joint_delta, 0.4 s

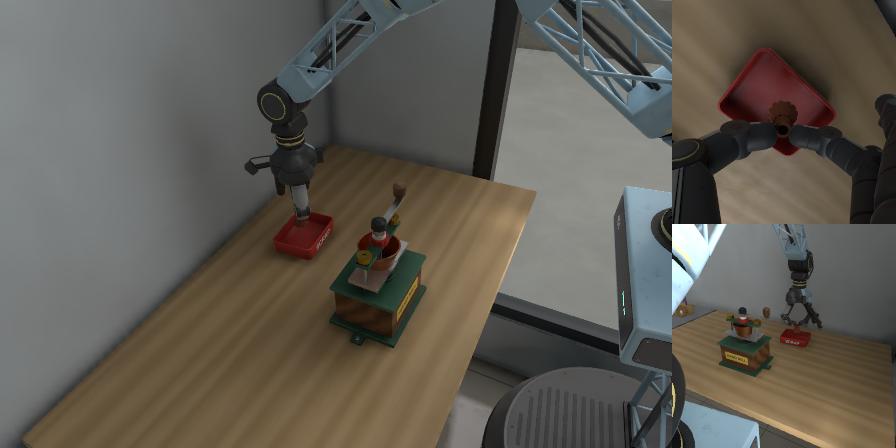R joints -3 45 -7 88 7 47 49, 810 -18 84, 0 0 -100, 57 -82 0, 10, tips 0 -19 158, 30 98 175, 0 15 160, -30 101 174. Torso joints 481. Camera 366 763 767, 32 -70 -63, -93 -37 -6

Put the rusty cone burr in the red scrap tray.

R497513502513503473501490t500504497i500497501m500493497r500498501
